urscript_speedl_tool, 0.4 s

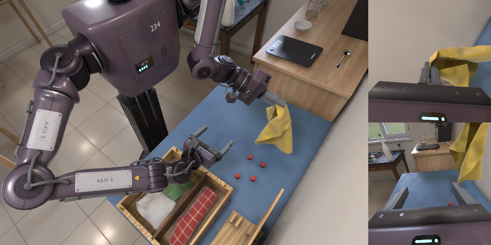R 45 673 423, 63 25 74, 76 0 -65, 99. L 239 546 447, 82 37 -43, -34 93 16, 2. Base. Camera 901, -8 80 59, 99 10 0

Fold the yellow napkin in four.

speedl(in_tool([0.000, 0.001, 0.002, 0.00, 0.00, 0.00]), a=5) # right
rq_move(26) # right
speedl(in_tool([0.038, -0.024, 0.032, 0.19, 0.29, 0.12]), a=5) # left
rq_move(255) # left
set_base([0.000, 0.000, 0.000])
